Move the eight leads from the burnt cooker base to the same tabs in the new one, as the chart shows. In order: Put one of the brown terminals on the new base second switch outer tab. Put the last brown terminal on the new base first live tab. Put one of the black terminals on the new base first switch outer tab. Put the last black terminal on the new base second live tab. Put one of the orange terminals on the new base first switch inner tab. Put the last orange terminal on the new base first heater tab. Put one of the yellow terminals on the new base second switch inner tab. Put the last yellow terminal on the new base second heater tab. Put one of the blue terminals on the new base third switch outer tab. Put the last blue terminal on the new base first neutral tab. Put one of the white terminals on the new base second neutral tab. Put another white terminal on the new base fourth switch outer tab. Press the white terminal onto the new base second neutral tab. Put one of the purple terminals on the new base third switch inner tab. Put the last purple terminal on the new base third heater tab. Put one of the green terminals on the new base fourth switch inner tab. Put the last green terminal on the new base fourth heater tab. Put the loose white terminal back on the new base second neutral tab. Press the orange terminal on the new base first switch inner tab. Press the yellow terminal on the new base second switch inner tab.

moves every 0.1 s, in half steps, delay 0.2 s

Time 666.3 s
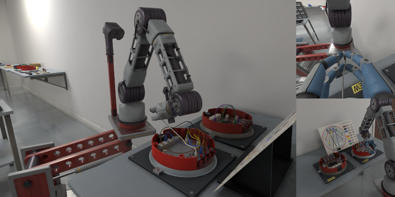C516 R507576453466545583593501538002t516488650i518505649m482506645r482494644e499479460

R510500476
R507500481
hold
R500500500
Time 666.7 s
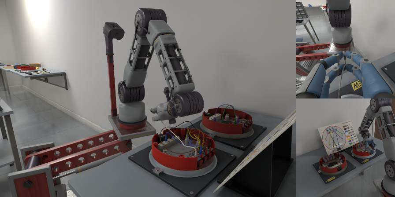C516 R508576450466545583593501538002t516488650i518505649m482506645r482494644e500481458

hold
Rt503506495i500508499m500498500r500502500
Rt504509490i500511499
Rt504507490i500511499
Rt502507489i500510498
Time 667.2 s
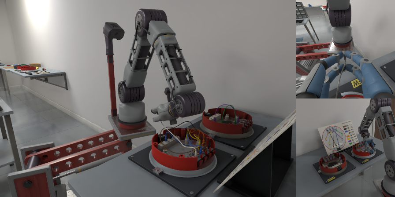C516 R508576450466545583593501538003t518490648i518509649m482507645r482493645e500481458

Rt500503496i500501496
Rt499498505i500494498
Rt498495509i500491500
Rt498495507i500492501
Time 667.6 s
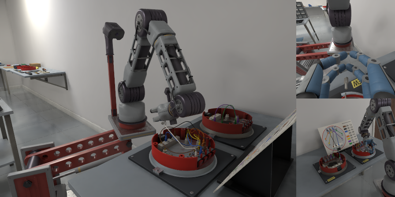C516 R508576450466545583593501538004t521498638i518518646m482507646r482493645e500481458

hold
hold
hold
Rt500502501i500496500m500499501r500500502
